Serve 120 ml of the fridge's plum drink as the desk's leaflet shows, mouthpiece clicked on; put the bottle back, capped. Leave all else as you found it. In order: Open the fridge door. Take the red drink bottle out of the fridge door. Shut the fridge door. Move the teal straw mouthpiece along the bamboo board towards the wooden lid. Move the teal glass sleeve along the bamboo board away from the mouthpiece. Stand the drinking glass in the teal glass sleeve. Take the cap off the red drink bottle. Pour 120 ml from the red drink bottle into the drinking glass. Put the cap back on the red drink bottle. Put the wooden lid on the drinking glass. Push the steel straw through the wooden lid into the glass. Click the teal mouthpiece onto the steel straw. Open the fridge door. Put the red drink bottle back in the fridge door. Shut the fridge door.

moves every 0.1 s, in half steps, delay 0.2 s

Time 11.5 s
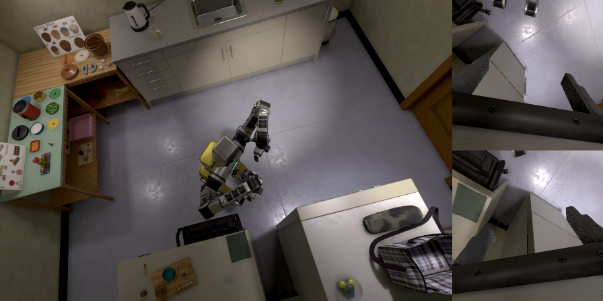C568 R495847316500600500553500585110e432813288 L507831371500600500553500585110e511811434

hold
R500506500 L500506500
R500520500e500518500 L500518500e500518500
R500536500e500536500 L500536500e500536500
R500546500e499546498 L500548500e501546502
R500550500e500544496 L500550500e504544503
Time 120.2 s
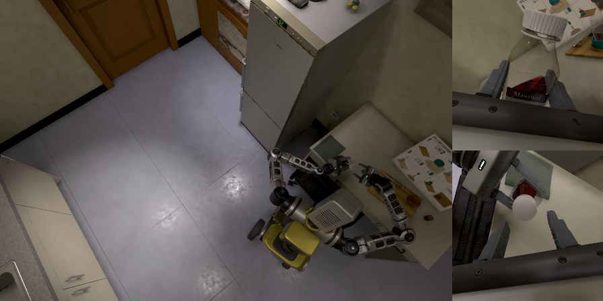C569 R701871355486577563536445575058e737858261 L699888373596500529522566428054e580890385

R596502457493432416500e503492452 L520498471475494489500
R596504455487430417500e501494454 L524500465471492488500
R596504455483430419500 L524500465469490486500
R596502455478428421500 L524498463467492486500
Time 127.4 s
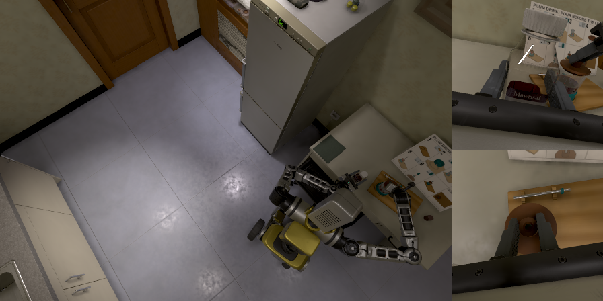C569 R759891336538577552580501440027e738860236 L714888351589497546546500411054e608912364

hold
hold
R500502500500500500523
hold
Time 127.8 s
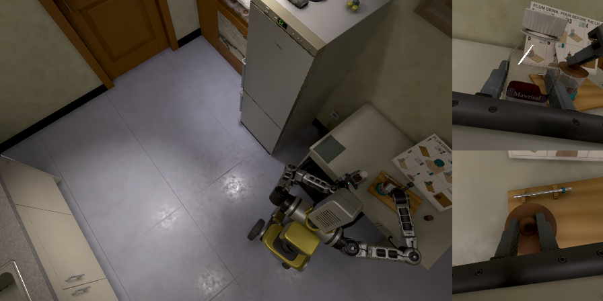C569 R759892336538576552580501440027e738860236 L714888351589497546546500411054e608912364

hold
hold
R498494498
R496484492
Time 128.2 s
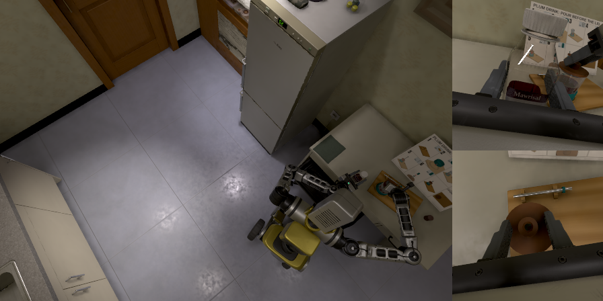C569 R759892336538577552580501440050e738860236 L714888351589497546546500411054e608912364

R491468486500502502500
R491456480500506504500
R499456480503514510500
R515466485505526520500
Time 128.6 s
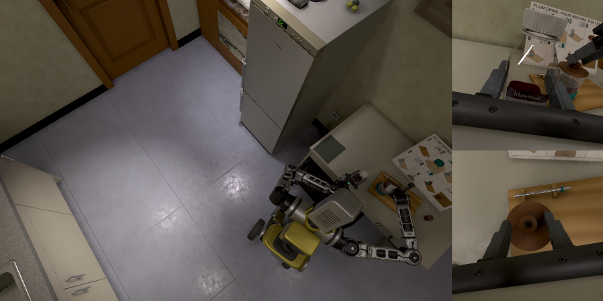C569 R757887334538577552579502439050e738858235 L714888351589497546546500411054e608912364

R530478492506538528472
R536488496506544532500e501482524
R538494498506546532500
R540498498506548534500
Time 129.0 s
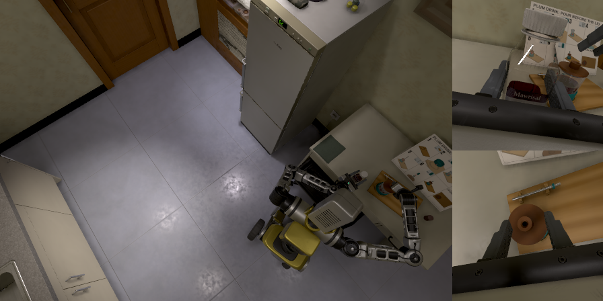C569 R761881331537580547566513426044e738857236 L714888351589497546546500411054e608912364

R540502500506548534500
R540502500508546532500
R540502500508546532500
R538502500508546534500
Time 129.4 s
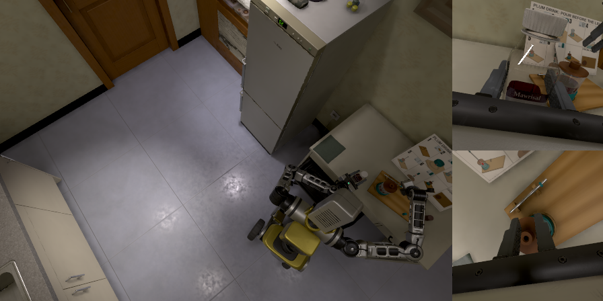C569 R770880331529588538526531409022e738854244 L714888351589497546546500411054e608912364

R536506500508546534500
R538514500506546532500
R538534500506546532500
R534556500506544530500
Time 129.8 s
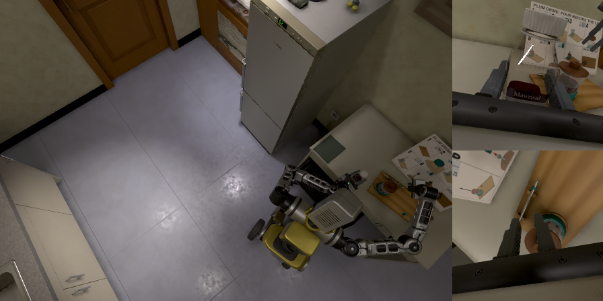C569 R778882331519592534485537408022e738854252 L714888351589497546546500411054e608912364

R534574500506540528500
R532580502505536526500
R526570501505532522500e499522524
R518550501505524516500
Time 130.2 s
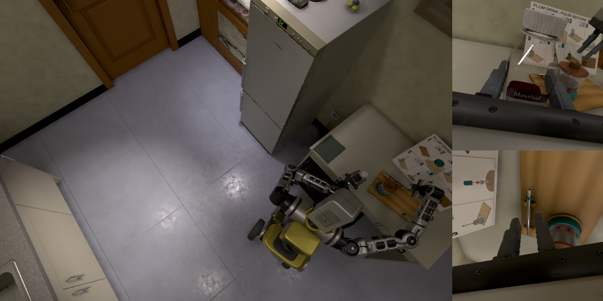C569 R785892331510594533453534419022e738858257 L714888351589497546546500411054e608912364

R510528501502512508500
R504512500500504502500
hold
hold
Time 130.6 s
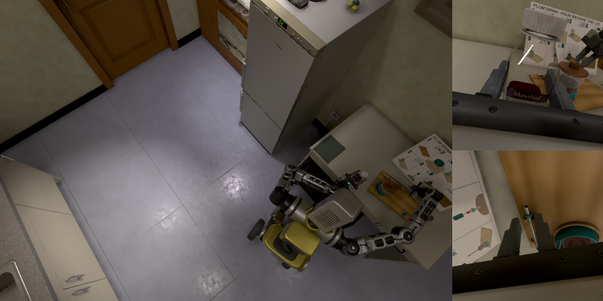C569 R789904332504594535435529429022e737862261 L714888351589497546546500411054e608912364

R500500500
R500504502500500500495
R502512506
R503524510
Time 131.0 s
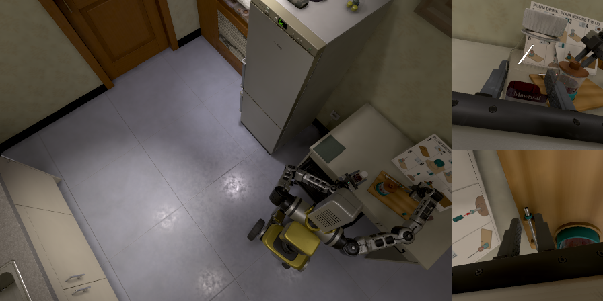C569 R789904332504594535435529430022e737862261 L714888351589497546546500411054e608912364

R503536516
R503540516502500498500
R503536514
R503526510
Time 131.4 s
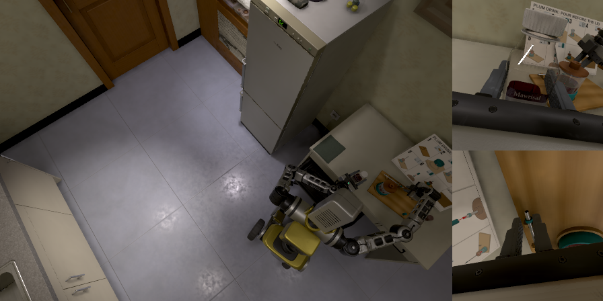C569 R790910334504594535435529430017e737865265 L714888351589497546546500411054e608912364

R500516508
R500508504500500500483
hold
R500500500
